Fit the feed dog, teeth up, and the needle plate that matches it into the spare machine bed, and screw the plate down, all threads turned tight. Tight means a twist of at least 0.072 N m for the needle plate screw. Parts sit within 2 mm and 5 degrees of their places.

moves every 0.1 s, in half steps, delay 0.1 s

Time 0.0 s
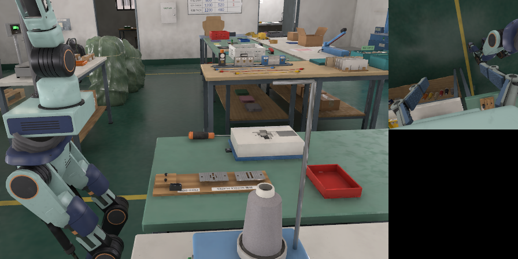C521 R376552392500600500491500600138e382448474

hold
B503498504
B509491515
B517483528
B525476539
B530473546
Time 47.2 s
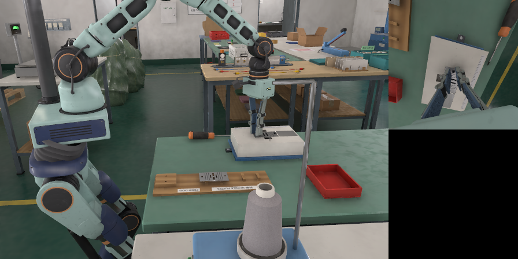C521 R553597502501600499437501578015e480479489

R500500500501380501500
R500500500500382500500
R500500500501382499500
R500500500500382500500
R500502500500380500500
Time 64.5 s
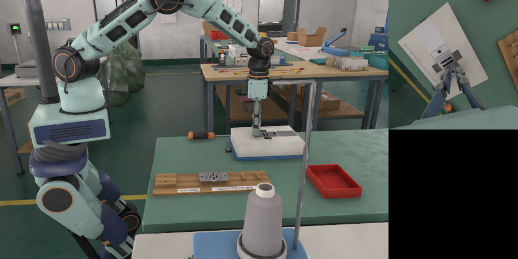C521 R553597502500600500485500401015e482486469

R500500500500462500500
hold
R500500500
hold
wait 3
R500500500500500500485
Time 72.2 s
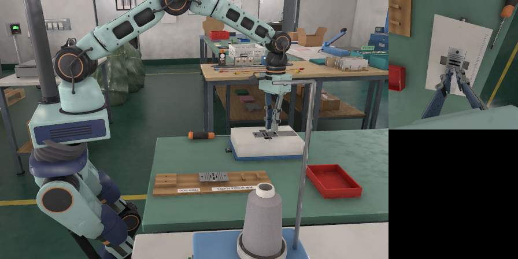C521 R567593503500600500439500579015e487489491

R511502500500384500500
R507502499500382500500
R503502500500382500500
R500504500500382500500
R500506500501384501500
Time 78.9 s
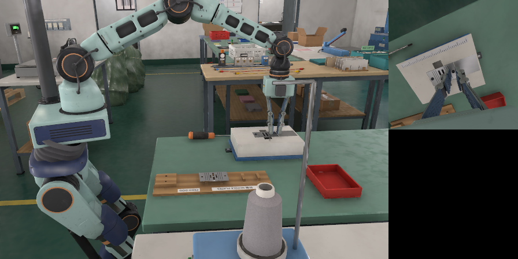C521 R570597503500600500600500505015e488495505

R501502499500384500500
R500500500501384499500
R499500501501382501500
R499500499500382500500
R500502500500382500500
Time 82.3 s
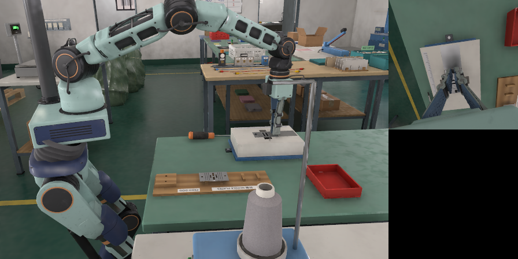C521 R570597503500600500518500402008e491499476

R500502500500594500500
R499502501500608500500
R499502501500616500500
R499502501500618500500
R499502501499616501500
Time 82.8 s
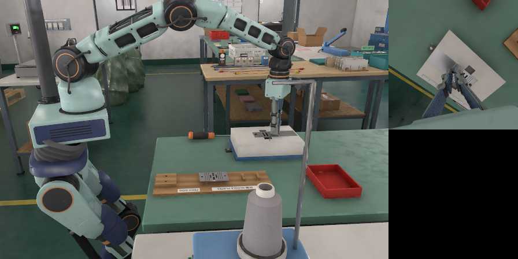C521 R570597503500600500438501422008e490497480

R499502501499616501500
R499502501499614501500
R499502501500618500500
R500502500500616500500
R500502500500618500500
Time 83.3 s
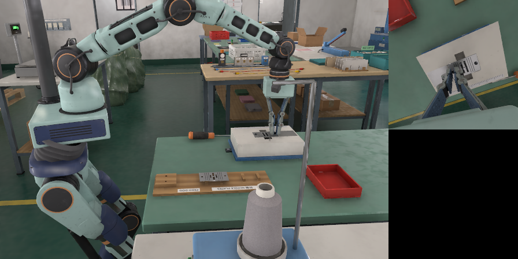C521 R570597503500600500402500518008e489494487

R501502501499618501500
R501502501499616501500
R500502500500616500500
R500502500499616499500
R500502500500620500500
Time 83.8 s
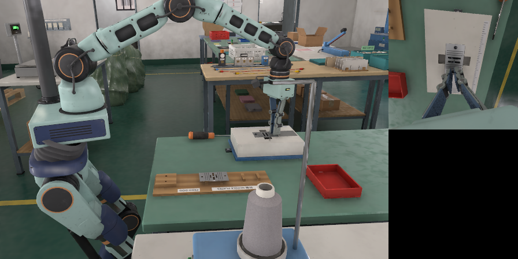C521 R570597503500600500471500596008e489494494

R500502500500616500500
R500502500499616501500
R500502500499616501500
R500502500500616500500
R500502500499618499500
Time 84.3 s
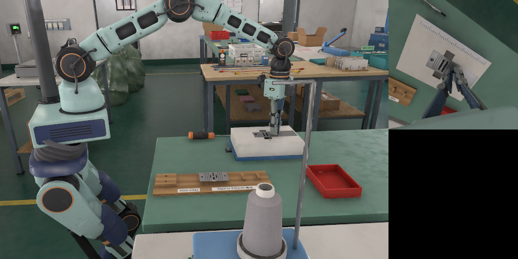C521 R570597503500600500580500560008e488494502

R500502500497618500500
R500502500499616501500
R500502500500616500500
R500502500500616500500
R500502500499618501500
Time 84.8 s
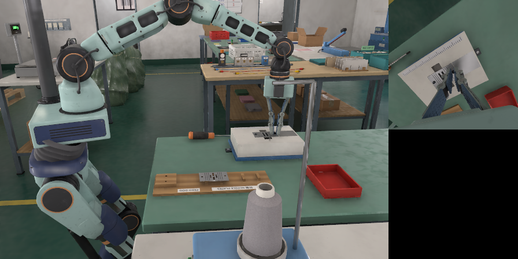C521 R570597503500600501595500467008e488496507

R500502500499616501500
R499502501497616500500
R499502501499606499500
R499500501500578500500
R499500501500538500500
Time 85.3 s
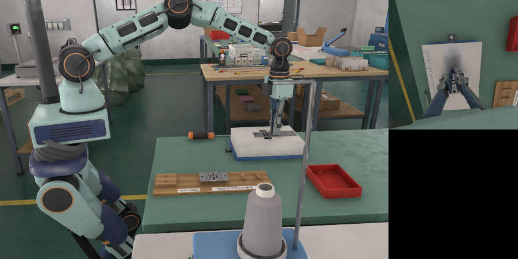C521 R570597503501600500517500401008e487498513

R499500501499508501510
R499498501500500500507
hold
R500500500
R501500499500476500500
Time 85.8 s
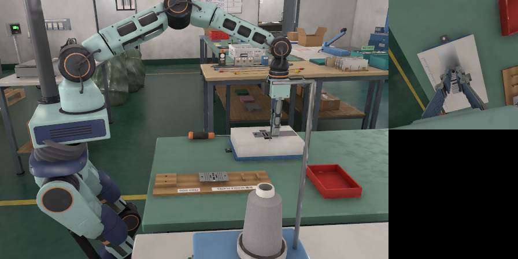C521 R569597504501600500500500400015e487498515

R501498499500438500500
R501496499500408500500
R500498500500390500500
R500500500500386500500
R500500500500384500500
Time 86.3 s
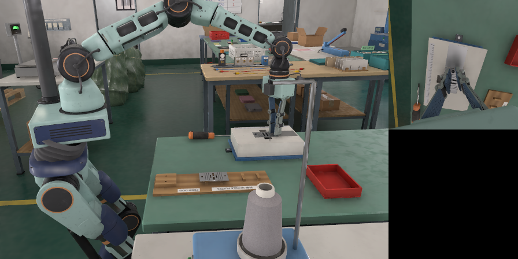C521 R570597503501600500558500419015e487496511

R500498500500382500500
R500500500500384500500
R500500500500382500500
R501500499500384500500
R500500500501384501500
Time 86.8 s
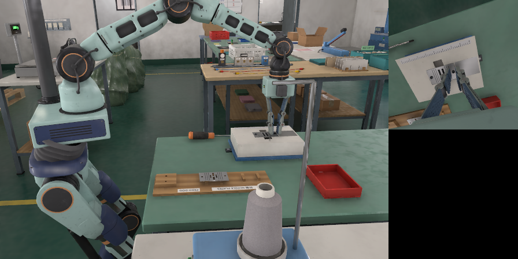C521 R570597503500600500597500525015e488494503

R500500500501384501500
R499500499500384500500
R499500499500384500500
R499502501500382500500
R500502500500382500500
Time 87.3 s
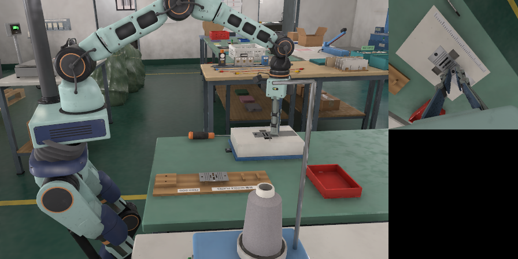C521 R570597503500600500522500597015e489493496

R500500500500384500500
R500500500500386500500
R500500500500382500500
R500500500500382500500
R500500500501382501500
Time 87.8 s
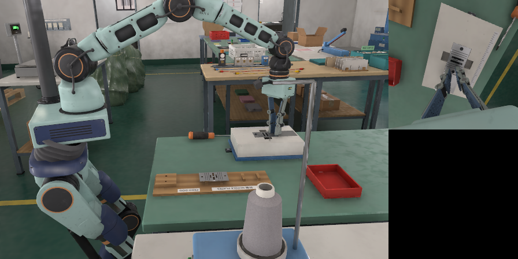C521 R570597503500600500423501564015e489494490

R500500500501384501500
R500500500500384500500
R500500500500384500500
R500500500500382500500
R501502499500384500500
